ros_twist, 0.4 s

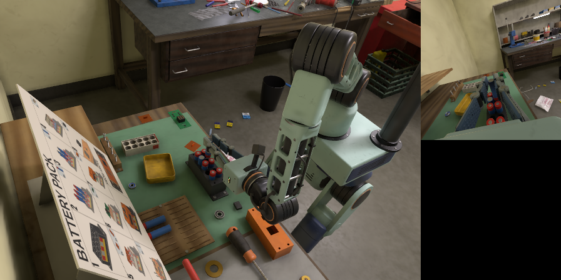R 358 -102 143, 0 -99 -13, -100 0 0, 17. Base. Camera 790 469 795, -44 -60 -67, -85 51 11

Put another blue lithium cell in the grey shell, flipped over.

twist: {linear: {x: 0.001, y: 0.000, z: -0.055}, angular: {x: 0.00, y: 0.00, z: 0.00}}
gripper: {position: 0.009}
cmd_vel: {linear: {x: 0.000, y: 0.000}, angular: {z: 0.000}}
